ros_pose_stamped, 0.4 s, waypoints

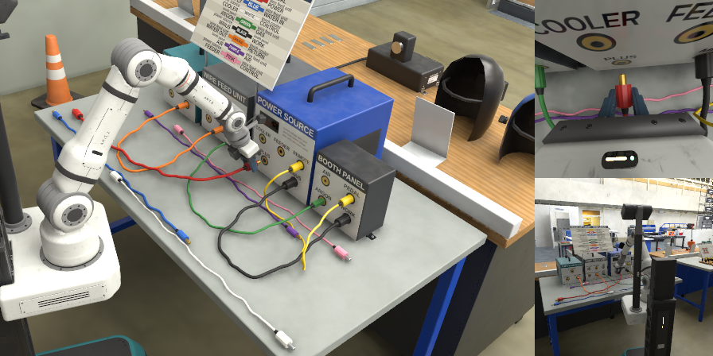R 629 174 65, 38 13 -92, 34 -94 0, 26. Base. Camera 35 -1289 1162, 33 74 -59, 93 -36 7
pose: {position: {x: 0.6287, y: 0.1745, z: 0.0650}, orientation: {x: -0.965, y: -0.167, z: -0.201, w: 0.033}}
gripper: {position: 0.0264}
base: {forward: 0.0000, left: 0.0000, turn_left: 0.000}

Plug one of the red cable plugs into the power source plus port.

pose: {position: {x: 0.6436, y: 0.1799, z: 0.0638}, orientation: {x: -0.969, y: -0.169, z: -0.178, w: 0.030}}
gripper: {position: 0.0002}
